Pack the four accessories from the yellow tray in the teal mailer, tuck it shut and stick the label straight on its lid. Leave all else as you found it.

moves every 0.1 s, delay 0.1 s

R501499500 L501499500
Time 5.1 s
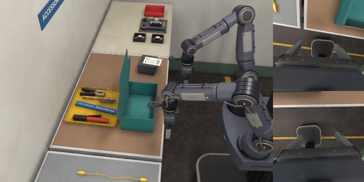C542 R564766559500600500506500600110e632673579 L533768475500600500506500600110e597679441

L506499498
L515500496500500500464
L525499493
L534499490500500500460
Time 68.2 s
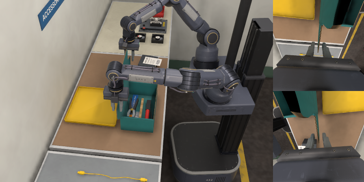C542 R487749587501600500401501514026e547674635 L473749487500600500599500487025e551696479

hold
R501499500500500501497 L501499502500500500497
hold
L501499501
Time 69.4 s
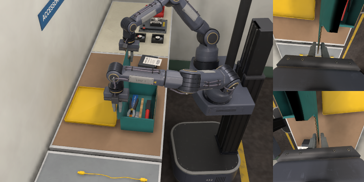C542 R487749587500600500401500514014e547674635 L473749487500600500599500487013e552696479

L501499501500500500497
R502499500500500500497
L502499501500500500497
R501500501500500500497
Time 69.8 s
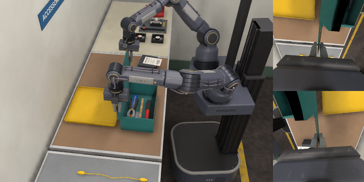C542 R487749587500600500401500514006e547674635 L473749487500600500599500487004e551696479

L501499501500500500497
hold
hold
hold
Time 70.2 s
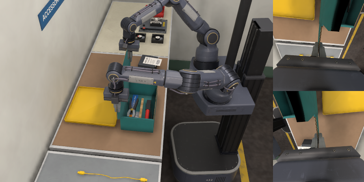C542 R487749587500600500401500514002e547674635 L473749487500600500599500487002e551696479

R501500501500500500506
L501499501500500500506
hold
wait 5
Le500492507
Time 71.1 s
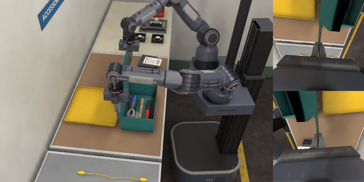C542 R487749587500600500401500514003e547674635 L473749487500600500599500487002e551696479

Le501487510
Le500487511
Le499490511
Le499490512
